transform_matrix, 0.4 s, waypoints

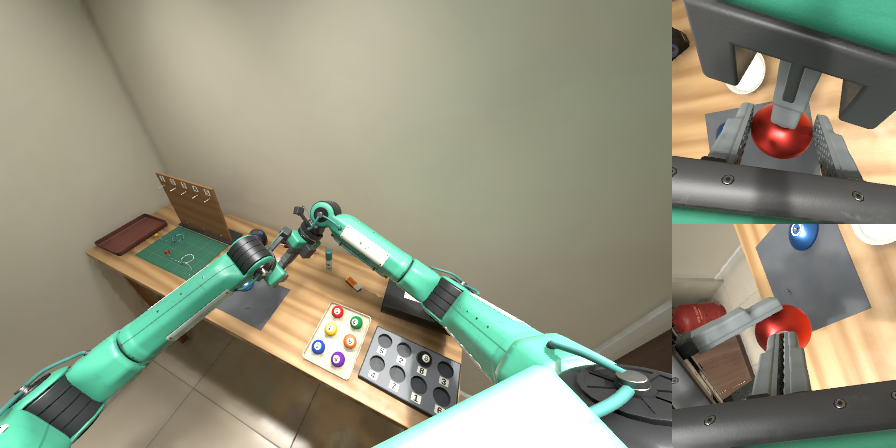R 638 -43 959, -1 68 -73, 38 -67 -63, 3. L 635 -25 946, 48 -22 -85, -84 -41 -37, 54. Camera 137 -30 1506, 73 -26 -63, -34 -94 0
right matrix: 0.923 0.385 -0.005 0.638 0.285 -0.675 0.681 -0.043 0.258 -0.630 -0.733 0.959; gripper: 0.003
left matrix: 0.266 -0.835 0.481 0.635 -0.887 -0.408 -0.219 -0.025 0.379 -0.368 -0.849 0.946; gripper: 0.054

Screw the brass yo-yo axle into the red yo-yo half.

right matrix: 0.854 -0.521 -0.004 0.638 -0.381 -0.629 0.678 -0.043 -0.355 -0.577 -0.735 0.959; gripper: 0.000
left matrix: 0.266 -0.835 0.481 0.635 -0.886 -0.408 -0.218 -0.025 0.379 -0.368 -0.849 0.946; gripper: 0.045
